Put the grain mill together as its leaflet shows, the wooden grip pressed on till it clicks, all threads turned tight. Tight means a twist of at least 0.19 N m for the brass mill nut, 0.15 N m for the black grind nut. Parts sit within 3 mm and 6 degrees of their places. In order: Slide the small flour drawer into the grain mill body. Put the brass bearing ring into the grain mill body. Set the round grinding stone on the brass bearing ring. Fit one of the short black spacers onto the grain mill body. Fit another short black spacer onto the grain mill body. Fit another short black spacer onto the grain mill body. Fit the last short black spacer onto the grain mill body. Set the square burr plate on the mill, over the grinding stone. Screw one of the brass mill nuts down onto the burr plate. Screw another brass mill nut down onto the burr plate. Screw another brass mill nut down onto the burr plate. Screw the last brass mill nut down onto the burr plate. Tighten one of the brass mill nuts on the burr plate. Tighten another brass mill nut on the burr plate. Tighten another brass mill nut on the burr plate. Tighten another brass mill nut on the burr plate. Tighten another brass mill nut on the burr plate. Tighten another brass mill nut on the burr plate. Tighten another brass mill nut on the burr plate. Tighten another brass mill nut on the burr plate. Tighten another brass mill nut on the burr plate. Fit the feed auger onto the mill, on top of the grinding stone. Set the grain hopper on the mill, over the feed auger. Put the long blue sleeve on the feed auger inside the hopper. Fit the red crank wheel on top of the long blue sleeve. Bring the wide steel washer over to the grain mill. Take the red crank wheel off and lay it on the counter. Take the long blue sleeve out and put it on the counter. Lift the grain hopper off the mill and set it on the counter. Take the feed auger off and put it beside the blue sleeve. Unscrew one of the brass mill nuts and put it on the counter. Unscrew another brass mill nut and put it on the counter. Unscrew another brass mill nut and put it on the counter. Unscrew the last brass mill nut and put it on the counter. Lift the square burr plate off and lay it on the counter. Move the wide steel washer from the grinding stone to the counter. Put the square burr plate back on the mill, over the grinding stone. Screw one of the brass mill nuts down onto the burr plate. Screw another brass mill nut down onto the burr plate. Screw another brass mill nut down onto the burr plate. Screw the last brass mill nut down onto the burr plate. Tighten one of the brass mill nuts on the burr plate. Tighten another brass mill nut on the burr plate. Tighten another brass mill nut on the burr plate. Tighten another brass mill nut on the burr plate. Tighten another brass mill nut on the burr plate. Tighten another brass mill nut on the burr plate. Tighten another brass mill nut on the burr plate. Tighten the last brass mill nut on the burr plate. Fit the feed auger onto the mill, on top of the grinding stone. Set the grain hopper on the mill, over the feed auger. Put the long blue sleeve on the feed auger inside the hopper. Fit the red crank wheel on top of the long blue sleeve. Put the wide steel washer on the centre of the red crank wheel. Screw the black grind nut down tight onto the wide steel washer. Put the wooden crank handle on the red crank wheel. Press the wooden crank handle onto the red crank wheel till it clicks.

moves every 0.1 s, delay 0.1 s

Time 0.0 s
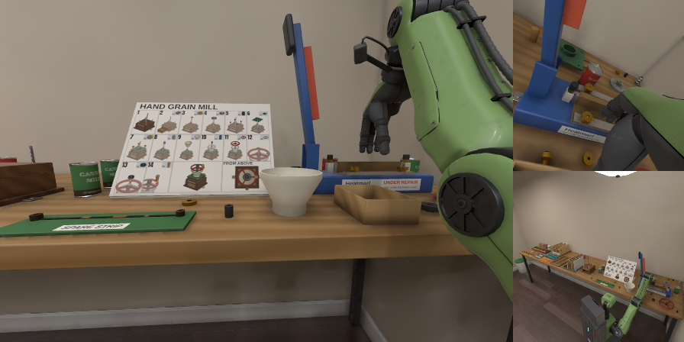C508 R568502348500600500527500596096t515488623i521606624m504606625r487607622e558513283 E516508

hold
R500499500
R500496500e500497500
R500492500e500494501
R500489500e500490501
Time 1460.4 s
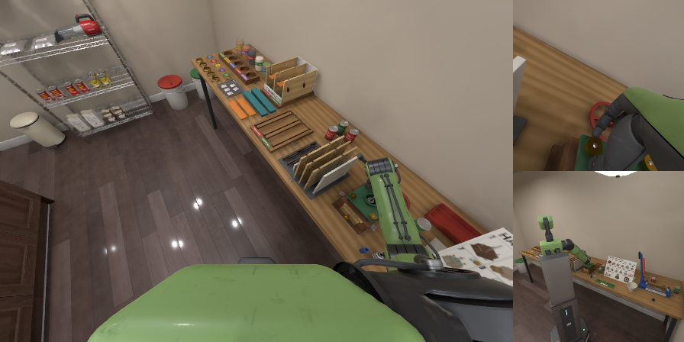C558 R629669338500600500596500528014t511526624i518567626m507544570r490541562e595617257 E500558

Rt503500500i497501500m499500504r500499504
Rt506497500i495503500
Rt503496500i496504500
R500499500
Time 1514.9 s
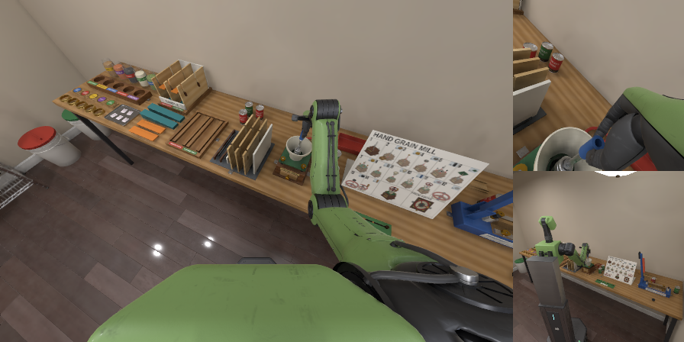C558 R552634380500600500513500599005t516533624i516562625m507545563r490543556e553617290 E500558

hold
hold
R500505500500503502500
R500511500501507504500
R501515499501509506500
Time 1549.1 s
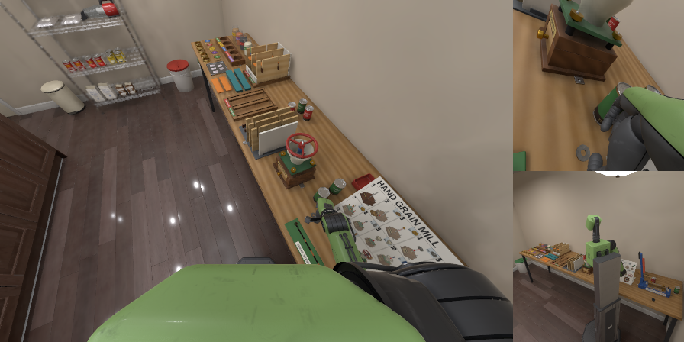C558 R571691313500600500528500596020t517522606i517571608m506543574r490540566e572629217 E500558

R502528501
R501530501500498500500
R500523501
R500513501
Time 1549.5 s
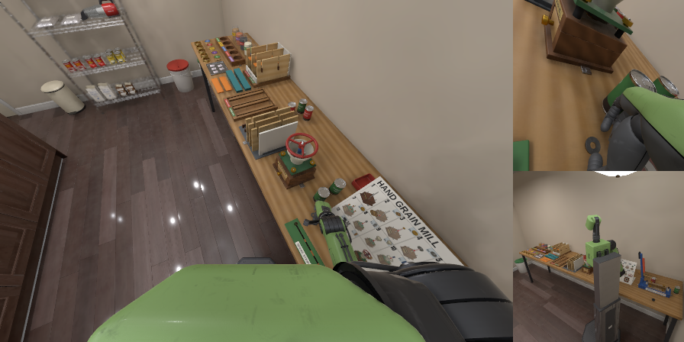C558 R571702313500600500526500597020t517522606i517571608m506543574r490540566e569631220 E500558

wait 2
Ri500501500
hold
R500501500
R500501500
R500501500
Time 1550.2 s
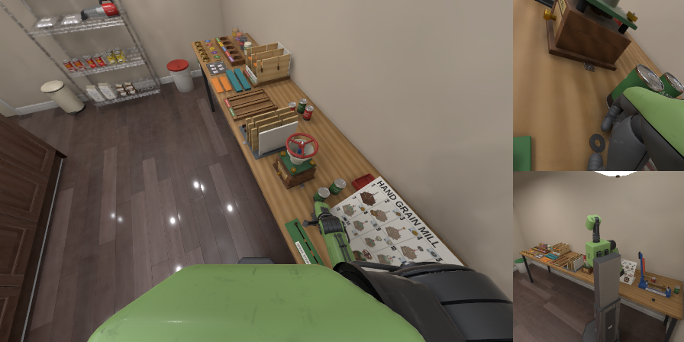C558 R572703314500600500526500597020t517522606i517571607m506543574r490540566e569631220 E500558

hold
hold
R500501500
hold
hold
Ri499501501
hold
hold
R500502500i499502502
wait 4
R500503499
hold
hold
hold
Ri499503502
hold
hold
R500504500
hold
hold
hold
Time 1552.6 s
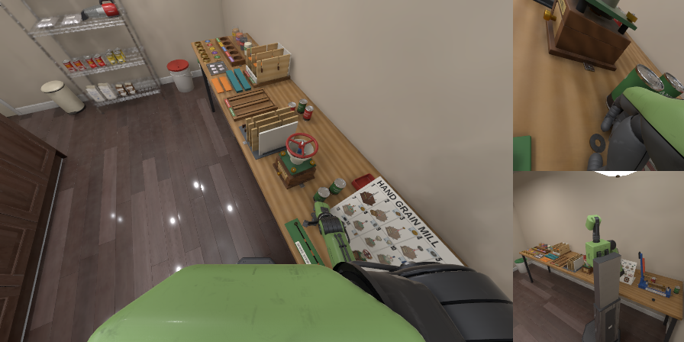C558 R572703314500600501526499597020t517522606i517571607m506543574r490540566e569631221 E500558

Ri499503503
hold
Ri499504503
hold
Rt500504500i500498502
Rt501510500i501496501
Ri501495500
Rt500502500i500495500
Ri500496500
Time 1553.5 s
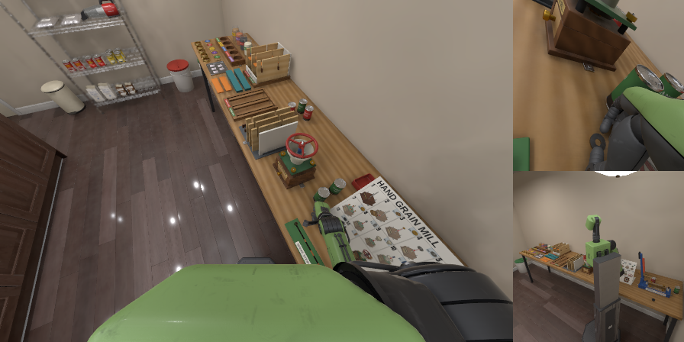C558 R572703314500600501526500597010t517530606i518567607m506543574r490540566e569631220 E500558

Rt500498501i500496501
Rt500500501i500496501
Rt500503501
Rt501501500i500499500
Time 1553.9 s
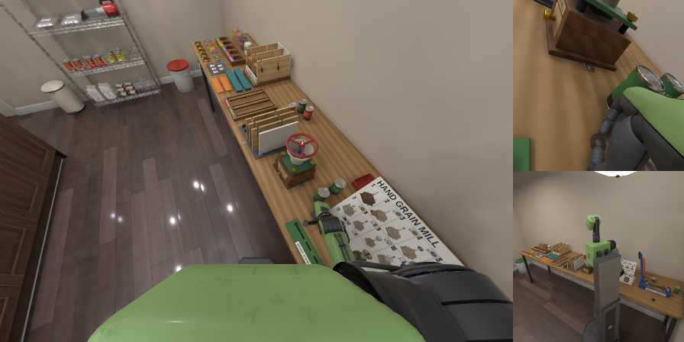C558 R572703314500600500526500597008t517530606i518563607m506543574r490540566e568631221 E500558

Rt501503499i501497499m500500497r500500497
hold
Rm500500497r500500497
Rm500500497r500500497
hold
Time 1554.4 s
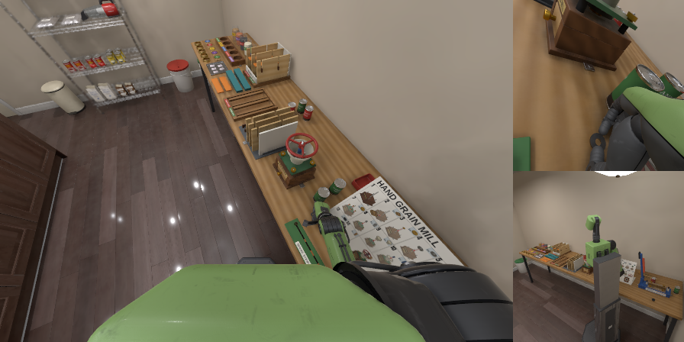C558 R571703314500600500526500597008t517530606i518564607m506543571r490540563e568631221 E500558

Rm500500497r500500497
hold
Rm500500497r500501498
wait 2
R500500498m500501499r500501499
